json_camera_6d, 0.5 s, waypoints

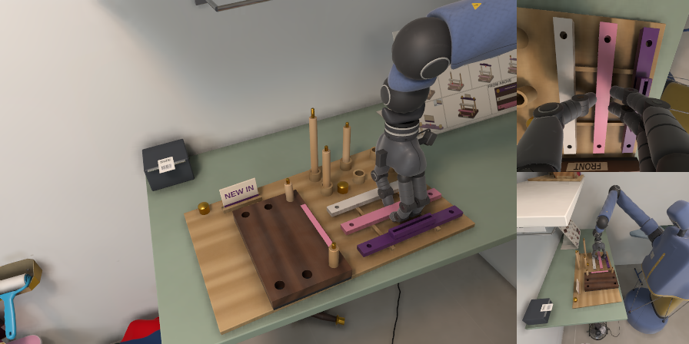R 295 72 770, 15 81 56, 35 49 -80, 19, tips 0 -21 176, 15 20 178, -15 20 178. Base. Camera 607, -12 -78 -62
{"arm": {"position": [0.295, 0.072, 0.770], "rotation": [0.926, -0.317, 0.206, 0.346, 0.492, -0.799], "gripper": 0.019, "thumb": [0.000, -0.021, 0.176], "index": [0.015, 0.020, 0.178], "middle": [-0.015, 0.020, 0.178]}, "base": [0.000, 0.000, 0.000]}

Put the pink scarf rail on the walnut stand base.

{"arm": {"position": [0.289, 0.054, 0.755], "rotation": [0.913, -0.335, 0.233, 0.378, 0.480, -0.791], "gripper": 0.004, "thumb": [0.000, -0.007, 0.171], "index": [0.015, 0.009, 0.175], "middle": [-0.015, 0.009, 0.174]}, "base": [0.000, 0.000, 0.000]}
